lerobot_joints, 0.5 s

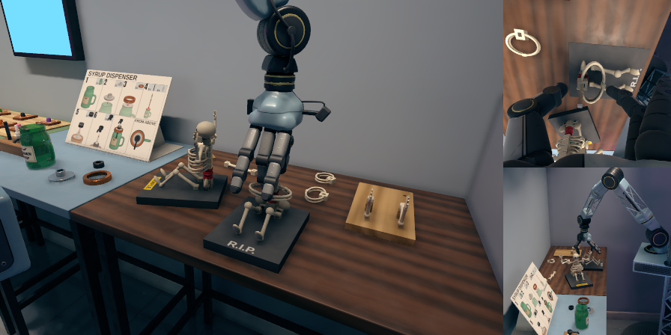R joints -22 35 -36 118 34 37 126, 621 -74 124, 0 -1 -100, -96 -29 1, 70, tips 0 -48 175, 30 121 160, 0 46 178, -30 123 158. Torso joints 569. Camera 135 -423 380, 70 60 -38, 66 -75 3
{"j1.pos": -22.1, "j2.pos": 35.4, "j3.pos": -36.2, "j4.pos": 118.2, "j5.pos": 33.6, "j6.pos": 37.1, "j7.pos": 126.2, "grip.pos": 46, "thumb_x.pos": 0.0, "thumb_y.pos": -47.6, "thumb_z.pos": 175.5, "index_x.pos": 30.3, "index_y.pos": 121.2, "index_z.pos": 160.2, "middle_x.pos": 0.0, "middle_y.pos": 45.7, "middle_z.pos": 177.9, "ring_x.pos": -30.3, "ring_y.pos": 123.3, "ring_z.pos": 158.0, "t1.pos": 568.9}

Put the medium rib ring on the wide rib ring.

{"j1.pos": -15.1, "j2.pos": 35.5, "j3.pos": -28.0, "j4.pos": 111.4, "j5.pos": 24.5, "j6.pos": 38.4, "j7.pos": 98.9, "grip.pos": 46, "thumb_x.pos": 0.0, "thumb_y.pos": -48.5, "thumb_z.pos": 175.5, "index_x.pos": 30.3, "index_y.pos": 125.1, "index_z.pos": 156.8, "middle_x.pos": 0.0, "middle_y.pos": 46.4, "middle_z.pos": 178.0, "ring_x.pos": -30.3, "ring_y.pos": 124.3, "ring_z.pos": 157.2, "t1.pos": 568.9}
